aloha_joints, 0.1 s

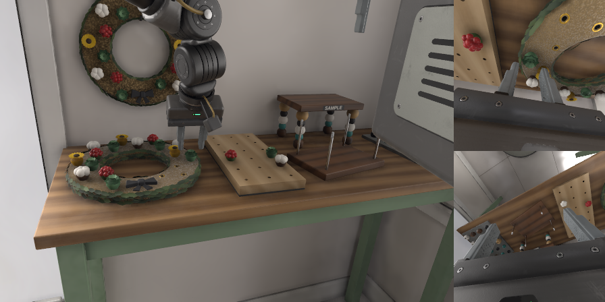R joints 144 -5 -131 104 -33 43 -159, 457 -14 334, 0 0 -100, 0 100 0, 110. L joints 90 45 -111 106 -60 -29 156, 576 334 68, 42 7 -90, -17 99 0, 36. Torso joints 742. Camera -120 323 328, 92 -10 -37, -8 -100 5
[1.565, 0.791, -1.931, 1.842, -1.047, -0.508, 2.725, 0.32, 2.519, -0.083, -2.290, 1.811, -0.571, 0.753, -2.781, 1.00, 0.742]

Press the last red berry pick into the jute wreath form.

[1.589, 0.759, -1.930, 1.842, -1.055, -0.457, 2.694, 0.37, 2.517, -0.083, -2.292, 1.809, -0.571, 0.753, -2.782, 1.00, 0.743]
